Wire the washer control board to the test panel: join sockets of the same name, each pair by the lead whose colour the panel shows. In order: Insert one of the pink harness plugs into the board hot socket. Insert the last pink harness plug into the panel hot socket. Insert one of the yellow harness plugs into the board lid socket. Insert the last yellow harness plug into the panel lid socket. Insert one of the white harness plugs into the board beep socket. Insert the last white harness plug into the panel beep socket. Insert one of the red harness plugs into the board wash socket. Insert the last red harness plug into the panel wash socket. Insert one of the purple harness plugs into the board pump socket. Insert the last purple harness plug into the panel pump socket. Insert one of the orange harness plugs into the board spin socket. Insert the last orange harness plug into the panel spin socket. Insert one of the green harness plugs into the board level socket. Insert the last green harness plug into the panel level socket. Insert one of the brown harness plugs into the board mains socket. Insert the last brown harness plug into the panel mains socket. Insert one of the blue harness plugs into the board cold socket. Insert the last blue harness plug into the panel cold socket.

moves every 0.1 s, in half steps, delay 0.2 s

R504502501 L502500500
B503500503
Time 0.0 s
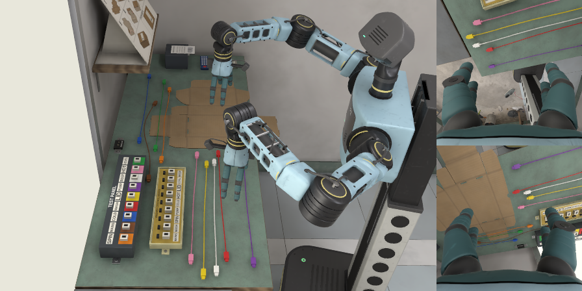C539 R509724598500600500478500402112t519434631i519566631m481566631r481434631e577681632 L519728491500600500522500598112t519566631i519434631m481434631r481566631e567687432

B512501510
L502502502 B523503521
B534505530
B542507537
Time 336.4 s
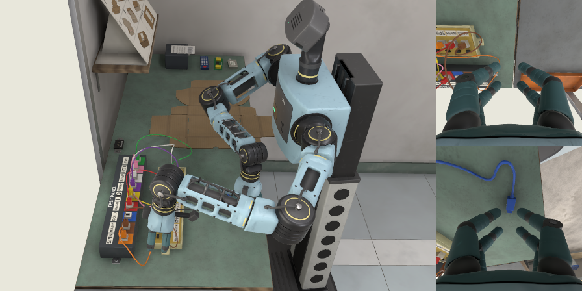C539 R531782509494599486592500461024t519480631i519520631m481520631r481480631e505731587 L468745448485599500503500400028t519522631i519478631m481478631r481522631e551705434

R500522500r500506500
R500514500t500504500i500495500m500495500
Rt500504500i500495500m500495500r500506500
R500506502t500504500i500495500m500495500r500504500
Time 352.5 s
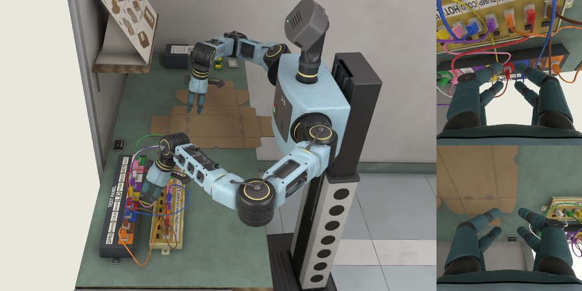C539 R485745604485599500503500400028t518478631i519522631m481522631r481478631e522716670 L455757504462592506484500401019t518518631i519482631m481482631r481518631e531705447

L494522502m500501500r500499500
L486542502
L480556502
L476562504
L476560504
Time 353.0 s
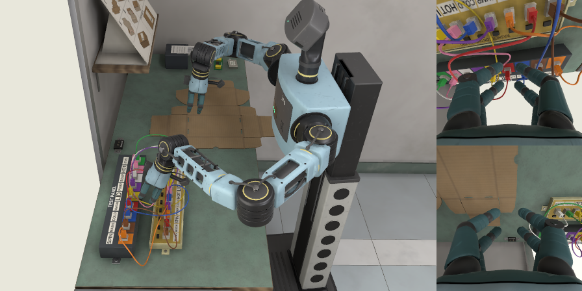C539 R485745604485599500503500400028t518478631i519522631m481522631r481478631e522716670 L453761504462592506484500401019t518518631i519483631m481483631r481517631e529707448

L484548502
L490534502t500496500i500504500m500505500r500495500
L494520500
Lt500496500i500505500m500505500r500495500
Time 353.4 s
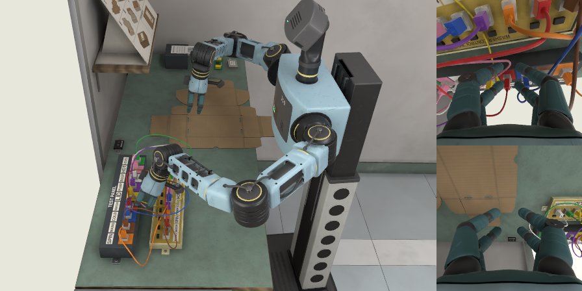C539 R485745604485599500503500400028t518478631i519522631m481522631r481478631e522716670 L450770505462592506484500401018t518518631i519483631m481483631r481517631e527711451

L500506500t500496500i500505500m500505500r500495500
Lt500496500i500505500m500505500r500495500
Lt500496500i500505500m500505500r500495500
Lt500496500i500505500m500505500r500495500
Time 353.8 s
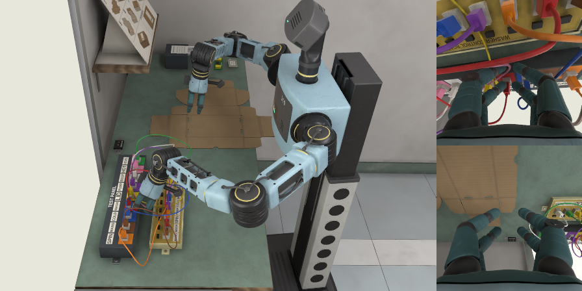C539 R485745604485599500503500400028t518478631i519522631m481522631r481478631e522716670 L449772505462592506484500401007t518512631i519489631m481489631r481511631e527711451

Lt500496500i500505500m500505500r500495500
Lt500495500i500505500m500506500r500495500
L506500504t500495500i500506500m500506500r500494500
L510498508t500494499i500508499m500507499r500493499
